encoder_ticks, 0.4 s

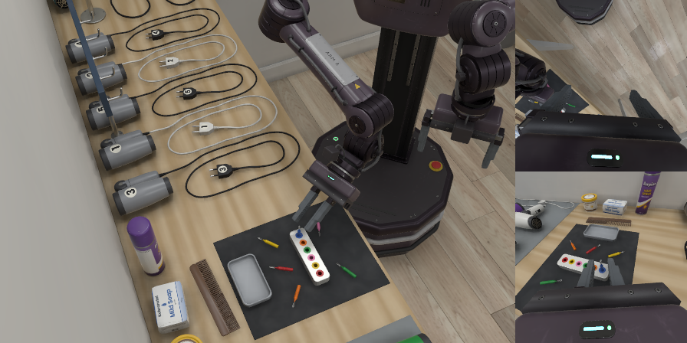R joints 89 2 -110 67 -71 -54 0, 684 -55 58, 80 -34 -50, -40 -92 0, 24. L joints 130 28 -121 85 -84 35 139, 537 192 222, 0 0 -100, 0 100 0, 110. Torso joints 643. Camera 1309 145 1064, -56 -27 -79, -38 92 -4
3060,2072,798,2814,1242,1435,2048,24,3525,2370,668,3011,1094,2446,3624,110,643

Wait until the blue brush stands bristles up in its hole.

3122,2090,872,2866,1121,1455,2085,24,3525,2370,667,3010,1094,2446,3624,110,643
